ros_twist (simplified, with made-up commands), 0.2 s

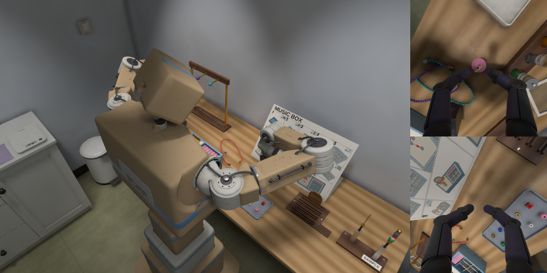R 418 -197 112, 32 6 -95, -83 -48 -30, 18, tips 0 -17 146, 0 17 146. L 355 598 80, -13 15 -98, 76 64 0, 27, tips 0 22 146, 0 -22 146. Base. Camera -314 -570 1069, 49 54 -69, 71 -70 -4

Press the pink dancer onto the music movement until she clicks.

right_twist: {linear: {x: 0.000, y: 0.000, z: 0.000}, angular: {x: 0.00, y: 0.00, z: 0.00}}
right_gripper: {position: 0.018}
right_thumb: {thumb_x: 0.000, thumb_y: 0.000, thumb_z: 0.000}
right_index: {index_x: 0.000, index_y: 0.000, index_z: 0.000}
left_twist: {linear: {x: -0.010, y: 0.012, z: -0.072}, angular: {x: 0.00, y: 0.00, z: 0.00}}
left_gripper: {position: 0.028}
left_thumb: {thumb_x: 0.000, thumb_y: 0.000, thumb_z: 0.000}
left_index: {index_x: 0.000, index_y: 0.000, index_z: 0.000}
cmd_vel: {linear: {x: 0.000, y: 0.000}, angular: {z: 0.00}}
